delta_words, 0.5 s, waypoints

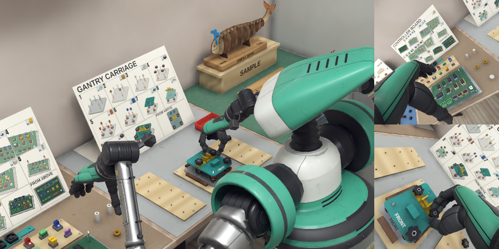R 73 1155 1666, 1 100 0, -95 1 30, 17, tips 15 31 124, 24 64 125, 6 63 125, -10 40 63, -21 39 57. L -216 949 1169, 0 100 0, 73 0 -68, 96, tips 15 12 123, 21 -106 124, 4 -106 125, -13 -107 122, -28 -104 102. Base. Camera 2065, -1 53 85, 100 1 0

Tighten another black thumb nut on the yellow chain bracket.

R left 1 down 1 cw 26 close 16t504530487i497485495m499486494r500500495l500500497 L right 0 B500500500
